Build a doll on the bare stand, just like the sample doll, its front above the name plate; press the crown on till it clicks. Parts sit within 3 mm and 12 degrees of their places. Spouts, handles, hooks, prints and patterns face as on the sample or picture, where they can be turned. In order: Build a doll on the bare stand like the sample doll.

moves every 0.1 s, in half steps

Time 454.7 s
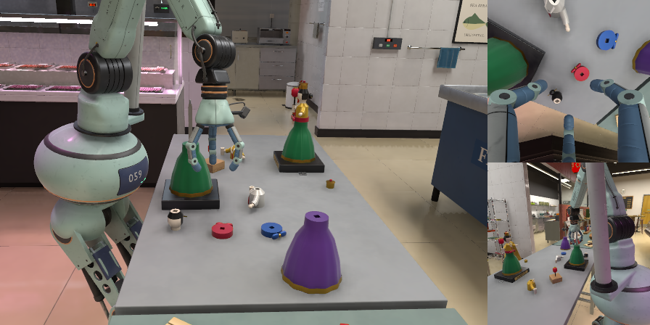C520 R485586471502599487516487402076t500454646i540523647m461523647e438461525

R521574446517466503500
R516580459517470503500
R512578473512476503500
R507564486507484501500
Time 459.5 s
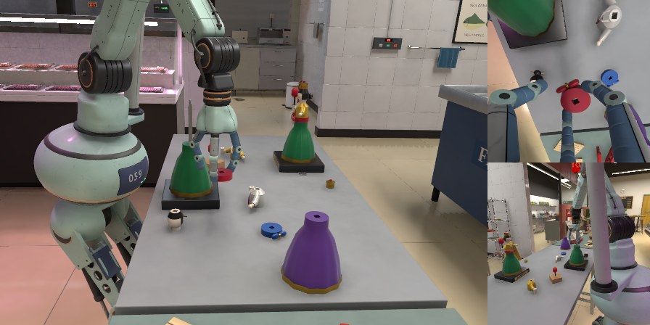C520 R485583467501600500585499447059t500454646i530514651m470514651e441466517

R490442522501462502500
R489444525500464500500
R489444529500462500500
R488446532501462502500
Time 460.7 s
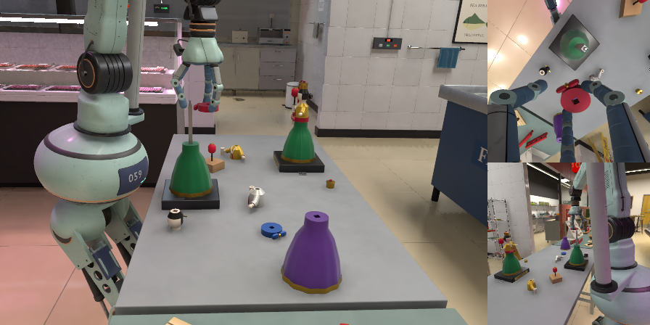C520 R476550491500600500595500531059t500454646i530514651m470514651e417452542

R484458545501464502500
R482460546502464499500
R480466547502468499500
R481474544500472500500
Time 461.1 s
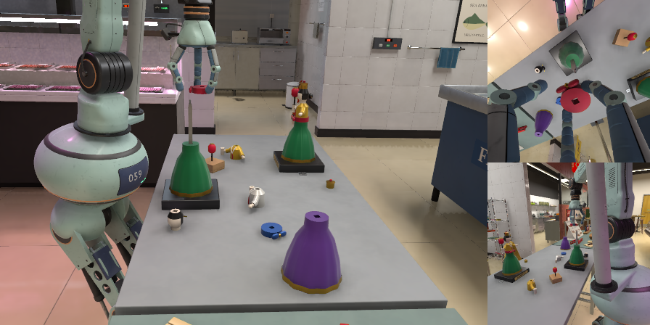C520 R472543500501600500585499552059t500454646i530514651m470514651e408450550

R487494533501484502500
R493510519501494502500
R499510507
hold
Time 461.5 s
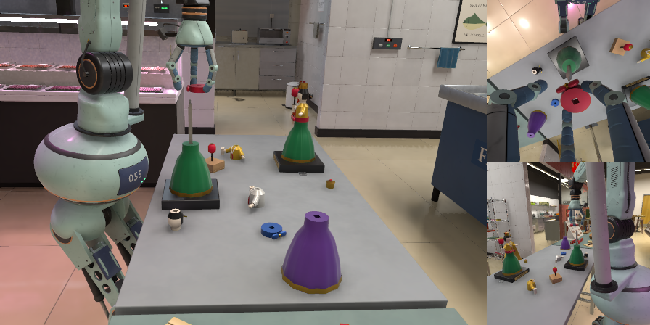C520 R470543505500600500581500558059t500454646i530514651m470514651e404450552

R500500500
hold
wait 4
R484504499
R469508499498500501500
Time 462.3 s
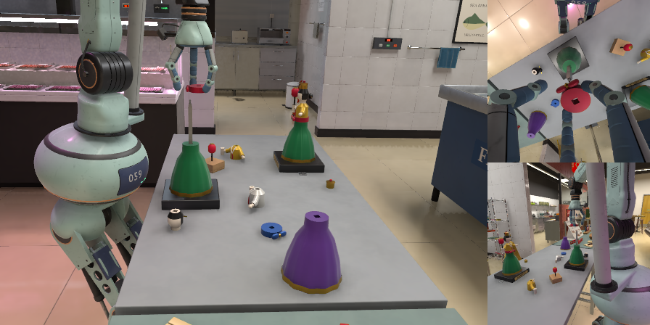C520 R470543505500600500581500558059t500454646i530514651m470514651e403450553

R470520501
R480530500498500501500
R491532500499500503500
R497526499
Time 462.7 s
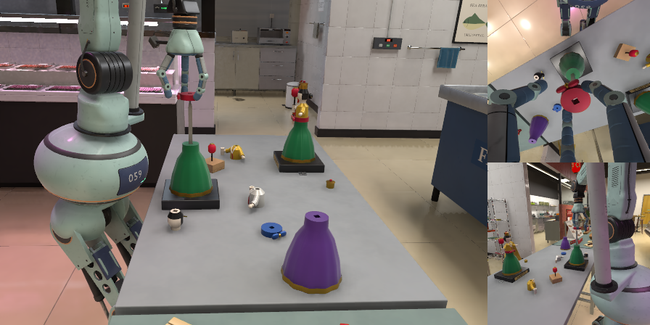C520 R464549505499600499581501558059t500454646i530514651m470514651e403450554

R500520500
R500516500
R500510500
hold
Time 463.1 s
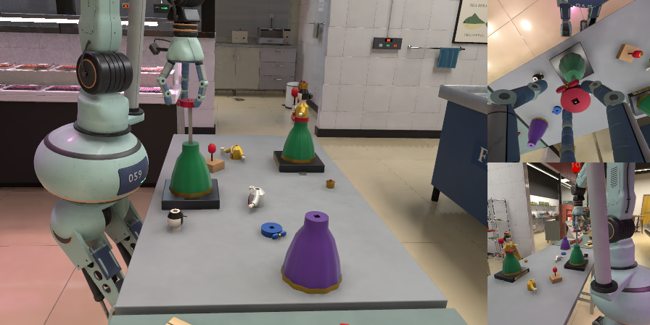C520 R464552505499600499581502558059t500454646i530514651m470514651e404450553

hold
hold
R500508500
R500520500501500497500
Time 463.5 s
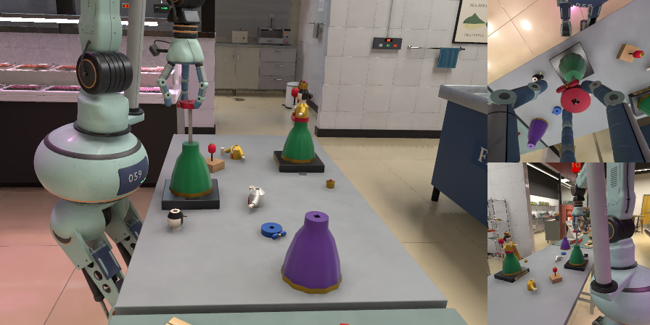C520 R464553505499600499581502558059t500454646i530514651m470514651e404450553

R499534498505500491500
R497546499510500484500
R495550498517500479500
R494548496519500474500
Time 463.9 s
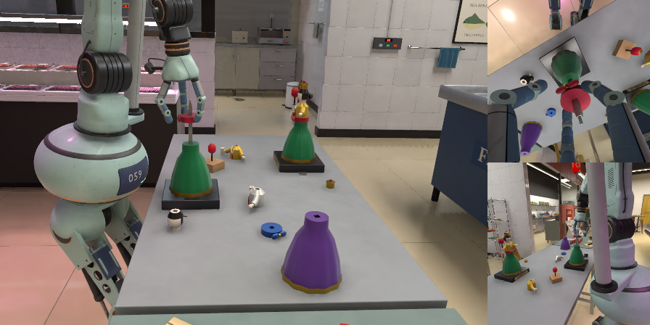C520 R464564505512599509580485558058t500454646i530514651m470514651e408450551

R494548496520500471500
R495550498519500474500
R496554497513500481500
R496554497507500490500
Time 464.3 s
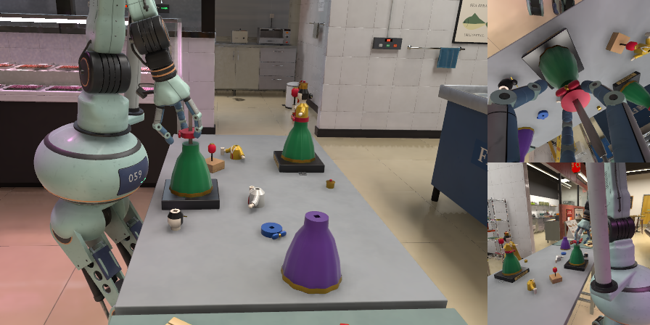C520 R464575504528594520576465555059t500454646i530514651m470514651e415451543

R497540499
R500520500
hold
R500502500
